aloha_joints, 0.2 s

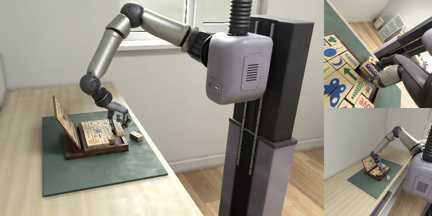R joints 121 30 18 96 -33 -72 -157, 382 -215 77, 0 0 -100, -100 8 0, 21, tips 12 22 105, 19 56 105, 5 55 106, -9 35 49. Torso joints 740. Base. Camera 702 812 580, -41 -84 -37, -90 43 3
[2.119, 0.523, 0.322, 1.673, -0.572, -1.263, -2.747, 0.27, 0.012, 0.022, 0.105, 0.019, 0.056, 0.105, 0.005, 0.055, 0.106, -0.009, 0.035, 0.049, 0.740, 0.000, 0.000, 0.000]

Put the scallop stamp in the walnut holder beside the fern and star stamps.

[2.097, 0.513, 0.325, 1.664, -0.585, -1.253, -2.760, 0.08, 0.012, 0.029, 0.104, 0.019, 0.054, 0.104, 0.005, 0.051, 0.104, -0.009, 0.035, 0.050, 0.740, 0.000, 0.000, 0.000]
